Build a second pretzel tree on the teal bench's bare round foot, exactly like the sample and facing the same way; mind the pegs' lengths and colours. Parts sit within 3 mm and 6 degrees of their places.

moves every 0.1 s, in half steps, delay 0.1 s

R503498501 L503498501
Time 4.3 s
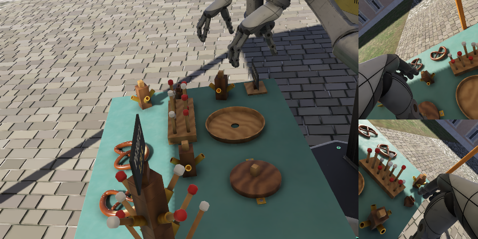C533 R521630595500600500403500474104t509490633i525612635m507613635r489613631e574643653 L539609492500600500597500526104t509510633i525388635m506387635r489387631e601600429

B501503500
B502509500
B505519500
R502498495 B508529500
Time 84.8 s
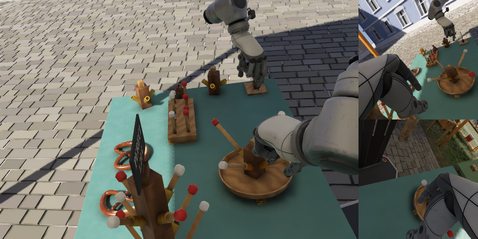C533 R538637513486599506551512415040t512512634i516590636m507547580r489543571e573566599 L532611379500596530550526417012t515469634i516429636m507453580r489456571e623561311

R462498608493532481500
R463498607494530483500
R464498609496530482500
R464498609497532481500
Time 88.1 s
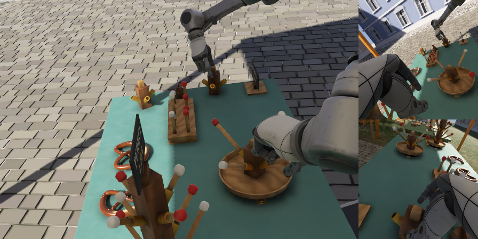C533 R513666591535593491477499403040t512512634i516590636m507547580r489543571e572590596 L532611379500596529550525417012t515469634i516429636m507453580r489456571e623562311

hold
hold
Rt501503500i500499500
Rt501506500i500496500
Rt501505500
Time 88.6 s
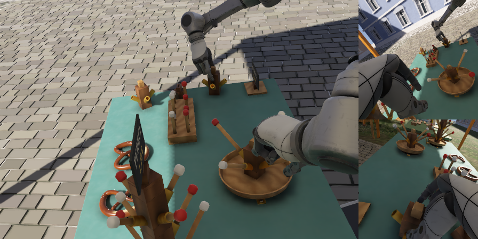C533 R513669591535593491477500403038t513514634i516589636m507547580r489543571e571592595 L532611379500596529550525417012t515469634i516429636m507453580r489456571e623562311

Ri500495500
Rt500501500i500495500
Rt500501500i500495500
Rt500502500i500494500
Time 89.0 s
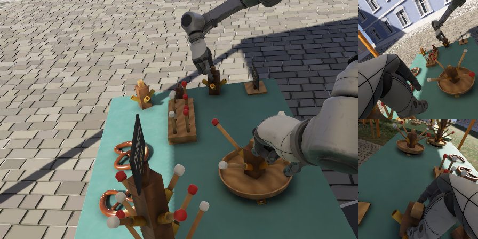C533 R513669591535593491477500403031t513518634i516583636m507547580r489543571e572592595 L532611379500596529550525417012t515469634i516429636m507453580r489456571e623562311

Rt501503500i500494500
Rt501504500i500494500
Rt500499500i500494500
Rt500504500i500494499
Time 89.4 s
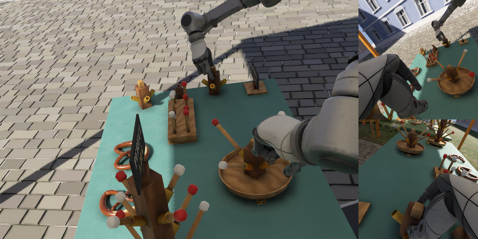C533 R513669591535593491477500403027t513520634i516577636m507547580r489543571e572592595 L532611379500596529550525417012t515469634i516429636m507453580r489456571e623562311

Rt501512498i502487497m500500497r500500497
Rt502521496i503482495
Rt501522495i502481494m500500497r500500497
R504494498t502523495i502479494m500500497r500500497
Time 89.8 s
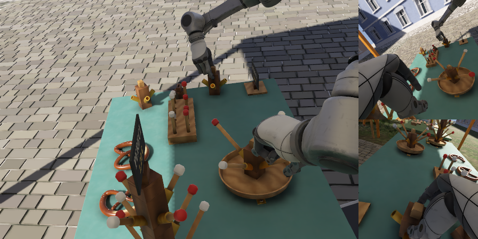C533 R513669591535593491477500403025t514520634i517575636m507548577r489543568e572592595 L532611379500596529550525417012t515469634i516429636m507453580r489456571e623562311

R504480494501498502500t502522495m500500497r500500497
R504462485501496502500t502522495m500500497r500500497
R508450456501492502500t502522495m500500497r500501497
R512446425499486503500t502521496m500500497r500501497
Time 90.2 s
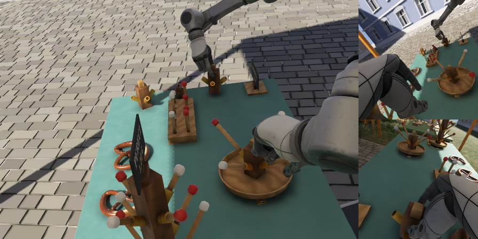C533 R514665589535593493479500402024t514521634i517575636m507548573r489544565e573588596 L532611379500596529550525417012t515469634i516429636m507453580r489456571e623562311

R516452405499480503500t502521496m500500497r500501497
R517458398499478503500t502522495m500500497
R517462394497478504500t502522495m500501497r500501498
R516464392497478504500t502522495
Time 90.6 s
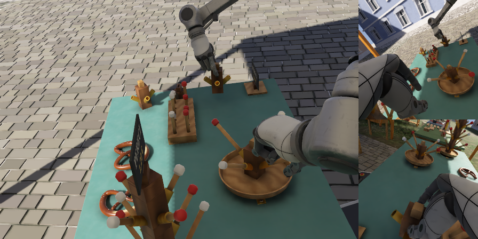C533 R516656570534594498493501400025t514521634i517575636m507548569r489545561e576579600 L532611379500596529550525417012t515469634i516429636m507453580r489456571e623562311

R516466392498478501500t502522495r499502499
R518466391498478501500t502522495
R518468391498478501500t502522495
R516468392498480501500t502522495e464500476
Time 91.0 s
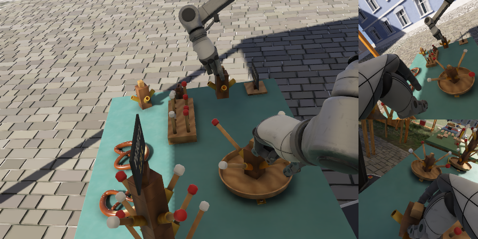C533 R519650548532595503509500400025t514521634i517575636m507549568r489547560e573575599 L532611379500596529550525417012t515469634i516429636m507453580r489456571e623562311

R516468392498478501500t502522495
R516466392498478501500t502522495
R516466392498478501500t502522495
R516466392500478500500t502522495
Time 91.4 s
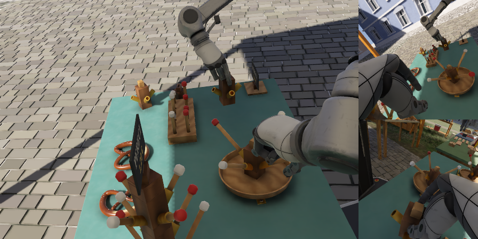C533 R522645529531595508523500403025t514521634i517575636m507549568r488547560e565576593 L532611379500596529550525417012t515469634i516429636m507453580r489456571e623561311

R517468394500478500500t502522495
R517468394500478500500t502522495
R517468394499478498500t501522495
R517468394499478498500t501522495
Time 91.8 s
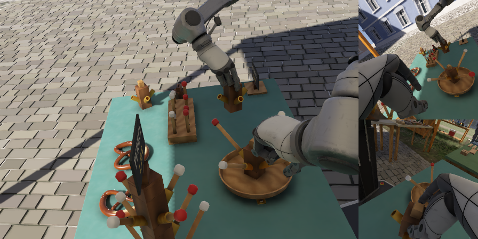C533 R525638504529595514540501408025t514521634i517575636m507549568r488547560e554578583 L532611379500596529550525417012t515469634i516429636m507453580r489456571e623561311

R517468394499478498500t501522495
R517468394500478500500t501522495
R518470395502478499500t501522495
R517472398501478497500t501522495
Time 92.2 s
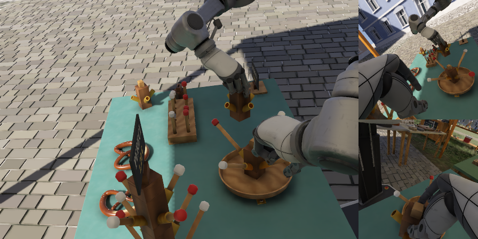C533 R528632482527594519554501416025t514521634i517575636m507549568r488547560e542581567 L532611379500596529550525417012t515469634i516429636m507453580r489456571e623561311

R517474398501478497500t501522495
R516478401499480498500t501522495
R515486408499482498500t501522495
R515496421499484498500t501522495
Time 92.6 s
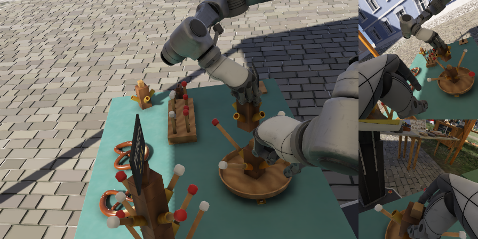C533 R530627461526594524567500425025t514521634i517575636m507549568r488547560e532581546 L532612378500596529550525417012t515469634i516429636m507453580r489456571e623561311

R511508450500490500500t501522495
R506516479500496500500t501522495
R502514499t501522495
Rt501522495
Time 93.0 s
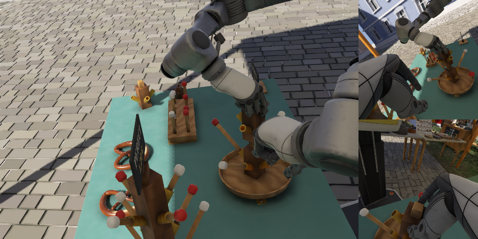C533 R532630452525593526571500430025t514521634i517575636m507549568r488547560e529583533 L532612378500596530550526417012t515469634i516429636m507453580r489456571e623561311

Rt501522495
Rt501522495
Rt501522495
Rt501522495
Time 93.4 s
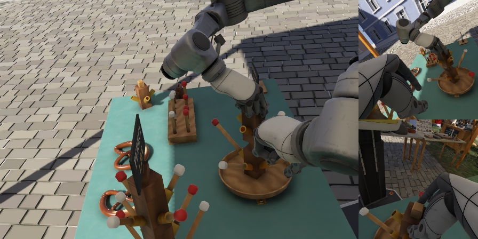C533 R532630452525593526571500430025t514521634i517575636m507549568r488547560e529583533 L532611378500596530550526417012t515469634i516429636m507453580r489456571e623561311

R501498506t501522495
Rt501522495
Rt501522495
R502496504t501522495
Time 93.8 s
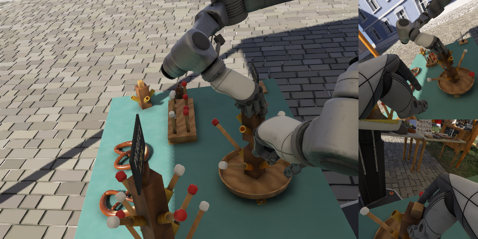C533 R532630452525593526571500430025t514521634i517575636m507549568r488547560e529583533 L532611378500596530550526417012t515469634i516429636m507453580r489456571e623561311

Rt501522495
Rt501522495
Rt501522495
R503500501503500501500t501522495
R504502500t501522495
R503506501t501522495
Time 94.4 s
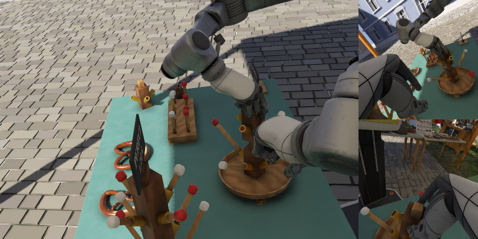C533 R532630452525593526571500430025t514521634i517575636m507549568r488547560e529583533 L532611378500596530550526417012t515469634i516429636m507453580r489456571e623561311

R504508503t501522495
R502510504t501522495
R502510504t501522495
R501510502t501522495
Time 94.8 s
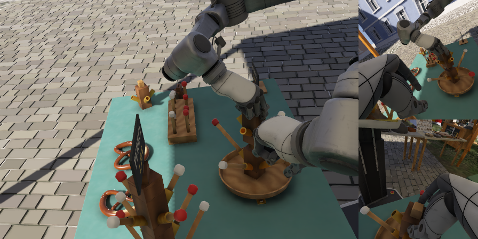C533 R532632452525593527571501430025t514521634i517575636m507549568r488547560e529584533 L532611378500596530550526417012t515469634i516429636m507453580r489456571e623561311

R503508501t501522495
R503508501t501522495
R502506504t501522495
R502502504t501522495
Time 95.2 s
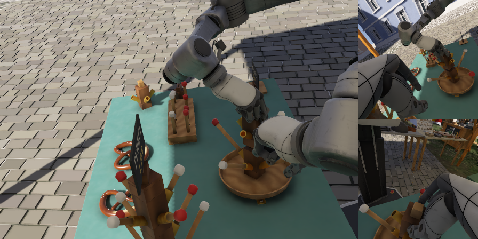C533 R532635452525593527571501430025t514521634i517575636m507549568r488547560e529585533 L532611378500596530550526417012t515469634i516429636m507453580r489456571e623561311

Rt501522495
Rt501522495
Rt501522495
R501502502t501522495
R501510502t501522495
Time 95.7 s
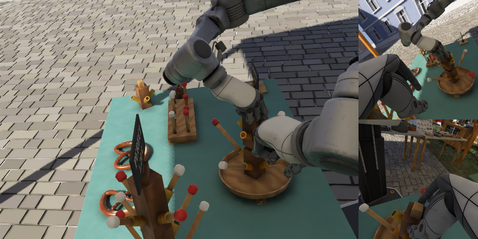C533 R532635452525593527571501430025t514521634i517575636m507549568r488547560e529586533 L532611378500596530550526417012t515469634i516429636m507453580r489456571e623561311

R503514501t501522495
R503512501t501522495
R501508502t500512498i501488497
Rt500501500i500499500
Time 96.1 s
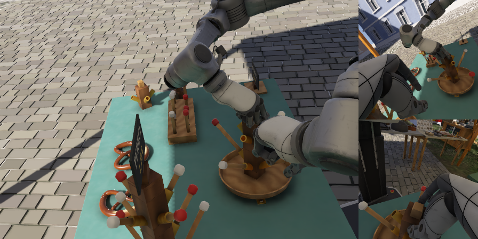C533 R532638452525593527571501430025t514521634i517575636m507549568r488547560e530587532 L532611378500596530550526417012t515469634i516429636m507453580r489456571e623561311

Rt500499500i500501500
hold
Rt500499500i500501500
hold
Rt499496500i500504500
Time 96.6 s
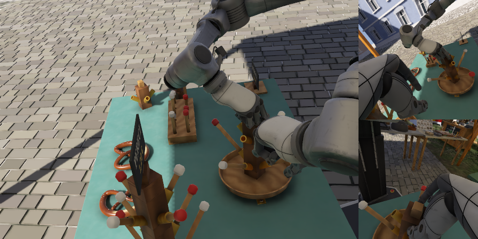C533 R532638452525593527571501430029t513518634i516578636m507549568r488547560e530587532 L532612378500596530550526417012t515469634i516429636m507453580r489456571e623561311

Rt499494500i500511500m500499505r500498505
Rt499494500m500499506r501497507
Rt500498500i500506500m500500506r501497507
Rm500500506r500499506
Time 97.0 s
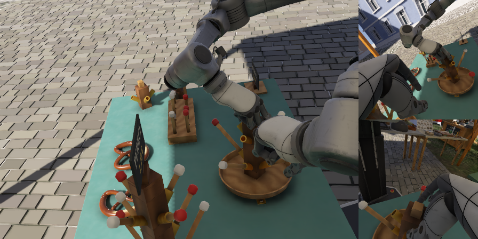C533 R532638452525593527571501430039t512513634i516588636m507548573r489544566e530587532 L532611378500596530550526417012t515469634i516429636m507453580r489456571e623561311

Rt500501500m500499506
R504490503t500501500r500500503
R504474503
R501458502
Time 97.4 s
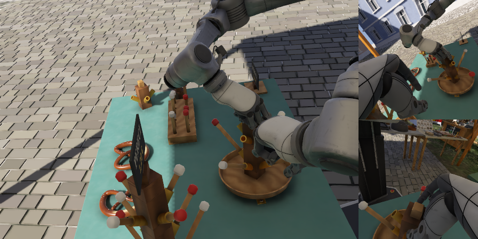C533 R532637452525593527571501430038t513514634i516588636m507547580r489544571e530587533 L532611378500596530550526417012t515469634i516429636m507453580r489456571e623561311

R501444502499502498500
R496436511500504500500t500501500i500498500
R486432527500508504500t501504500i500494500
R471442550499514507500t501507500i500491500
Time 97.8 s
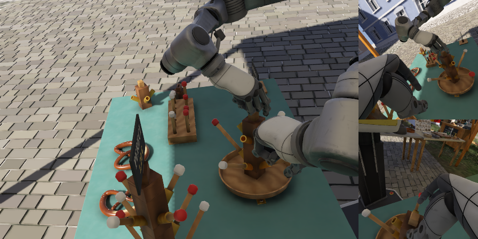C533 R531626453525593526570501428037t513514634i516587636m507547580r489543571e529582534 L532612378500596530550526417012t515469634i516429636m507453580r489456571e623561311

R456468575498522510500t502509500i500489500
R446496591499526512500t502509500i500494499
R443514597500528513500t500498500
R444522594500528513500t500504499i501491498m500500499r500500499
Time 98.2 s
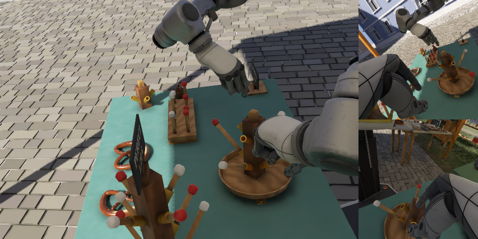C533 R521621468521595522557506418021t514524634i517576635m507547580r489543571e532575549 L532611378500596530550526417012t515469634i516429636m507453580r489456571e623561311

R445526592498528514500t500501500i500498500m500500501r500500501
R444528590497528512500t500504500r500500501
R445530592497528512500t500503500i500499500m500501500r500500499
R445530592497528512500t501511498i501490498m500500497r500500497
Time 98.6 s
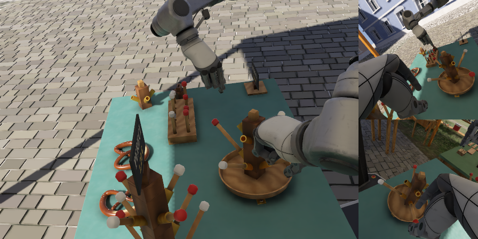C533 R509627487517597516539509408018t514526634i517574635m507547580r489543572e540574565 L532611378500596530550526417012t515469634i516429636m507453580r489456571e623561311

R445530592497528512500t500499500i499502500m499500500r500500499
R446528589497528512500t500498501i499505501r500500501
R446530589497528512500m500500502
R446530589496528511500
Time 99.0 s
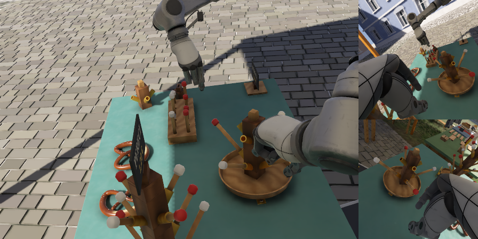C533 R497633506511599511519509402017t515527634i517574635m506547580r489543571e548575577 L532611379500596530550525417012t515469634i516429636m507453580r489456571e623561311

R445530592496528511500
R446530589496528511500
R447530588495528512500
R448532585494528510500
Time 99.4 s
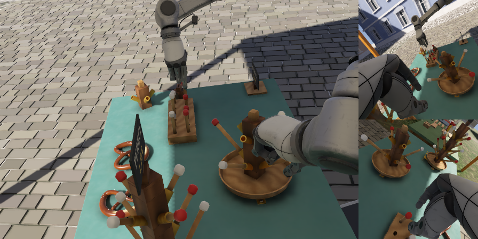C533 R487639522507600507500507400018t515527634i516574635m507547580r489543571e554577583 L532611379500596530550525417012t515469634i516429636m507453580r489456571e623561311

R449536583495528509500
R454544574495524509500
R461550561497520508500
R472550543498516505500
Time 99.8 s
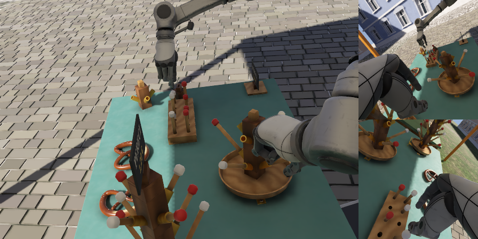C533 R475648541502600501479501402018t515527634i516575635m507547580r489543571e557582585 L532611379500596529550525417012t515469634i516429636m507453580r489456571e623561311

R487540520499508503500
R497526504
hold
hold
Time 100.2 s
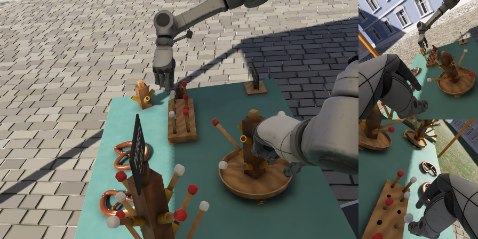C533 R471656546501600500474500403018t515527634i516575635m507547580r489543571e556587584 L532611379500596529550525417012t515469634i516429636m507453580r489456571e623561311

hold
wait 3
R503498496
hold
R503496496
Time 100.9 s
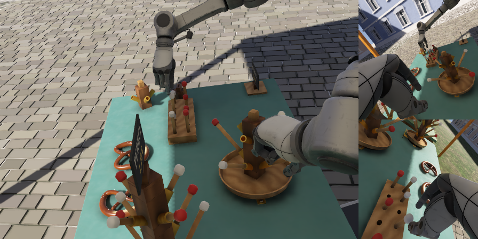C533 R471656545500600500474500403018t515527634i516575635m507547580r489543571e556587583 L532611379500596529550525417012t515469634i516429636m507453580r489456571e623561311

R504496498
hold
R504500498
R503512501
R504526500
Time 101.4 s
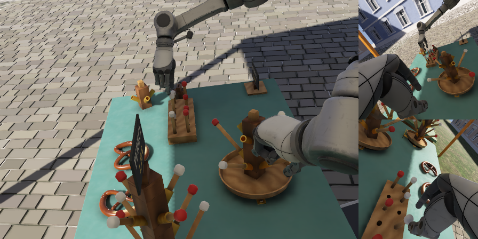C533 R472656545500600500474500403018t515527634i516575635m507547580r489543571e556587584 L532611379500596529550525417012t515469634i516429636m507453580r489456571e623561311

R504532500
R504530500
R503518501
hold
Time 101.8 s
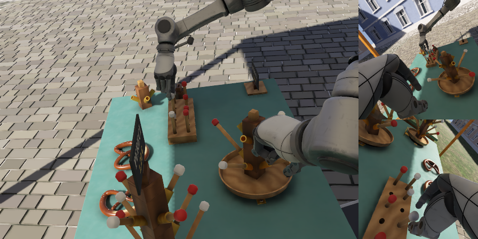C533 R472662545500600500474500403018t515527634i516575635m507547580r489543571e556591582 L532611379500596529550525417012t515469634i516429636m507453580r489456571e623561311

hold
Rt501503500i500499500
Rt501506500i500496500
Rt501506500
Rt501505500i500496500
